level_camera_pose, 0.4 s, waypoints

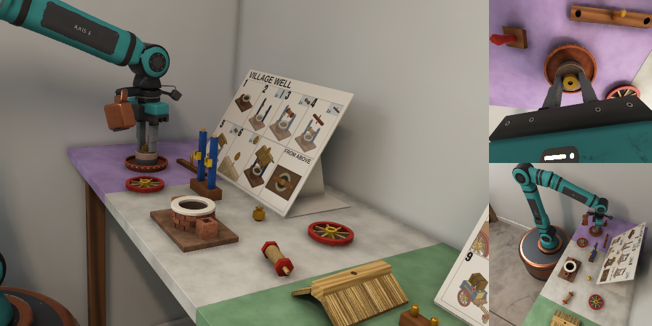R -233 338 1214, 0 100 0, 80 0 -60, 32. Camera 396, 2 29 96, 100 -8 0
R442585554500600500580500440032

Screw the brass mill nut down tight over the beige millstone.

R442585554500600500600500507032
